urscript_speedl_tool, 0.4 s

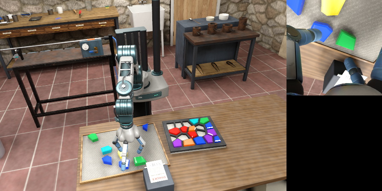R -108 819 765, 0 100 0, 98 0 -18, 69, tips 0 -44 158, 124 0 138, 0 44 158, -124 0 138. Base. Camera 1729, -3 55 83, 100 5 0

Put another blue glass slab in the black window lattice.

speedl(in_tool([-0.039, -0.071, 0.098, -0.01, 0.01, -0.29]), a=5)
rq_move(145)
set_thumb([0.000, 0.000, 0.000])
set_index([0.000, 0.000, 0.000])
set_middle([0.000, 0.000, 0.000])
set_ring([0.000, 0.000, 0.000])
set_base([0.000, 0.000, 0.000])
